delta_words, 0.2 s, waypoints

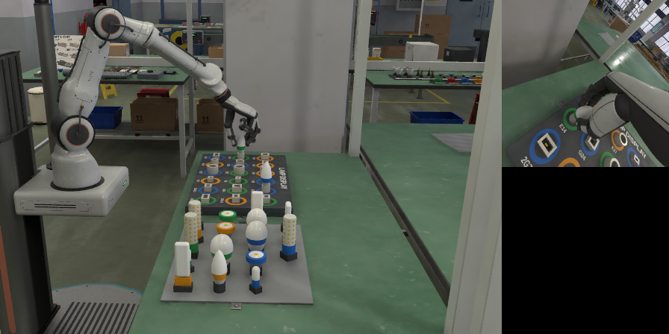R -32 569 1985, 0 100 0, 92 0 38, 27, tips 21 42 176, 34 89 178, 9 91 178, -14 60 80, -31 60 73. Base. Camera 662, 0 32 95, 100 -1 0

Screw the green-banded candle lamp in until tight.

R near 1 cw 10 close 15t501510498i499494498m499495498r499501499l501500500 B500500500
